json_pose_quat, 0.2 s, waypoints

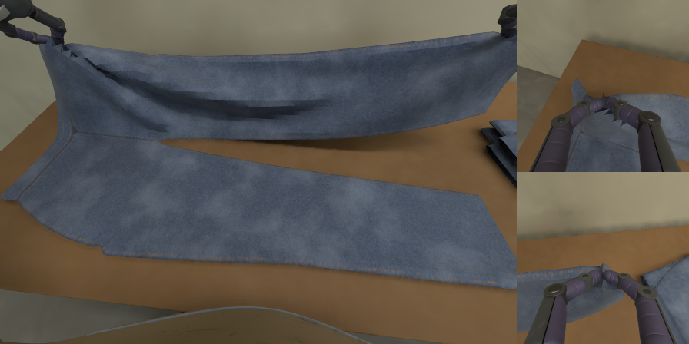R 548 -382 1062, 72 -13 -68, -18 -98 0, 0, tips 0 -9 143, 0 8 143. L 540 478 1018, 63 22 -74, 34 -94 1, 0, tips 0 10 145, 0 -5 144. Base. Head 6 54. Camera 112 8 1210, 58 6 -82, 10 -100 0
{"right": {"position": [0.548, -0.382, 1.062], "rotation": [0.036, 0.912, -0.083, 0.401], "gripper": 0.000, "thumb": [0.000, -0.009, 0.143], "index": [0.000, 0.008, 0.143]}, "left": {"position": [0.540, 0.478, 1.018], "rotation": [0.059, -0.919, -0.161, -0.355], "gripper": 0.000, "thumb": [0.000, 0.010, 0.145], "index": [0.000, -0.005, 0.144]}, "base": [0.000, 0.000, 0.000], "head": [0.098, 0.949]}

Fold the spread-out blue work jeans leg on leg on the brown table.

{"right": {"position": [0.524, -0.383, 1.077], "rotation": [0.036, 0.913, -0.083, 0.399], "thumb": [0.000, 0.017, 0.127], "index": [0.000, -0.028, 0.117]}, "left": {"position": [0.520, 0.479, 1.026], "rotation": [0.059, -0.919, -0.161, -0.354], "thumb": [0.000, -0.020, 0.125], "index": [0.000, 0.033, 0.115]}}
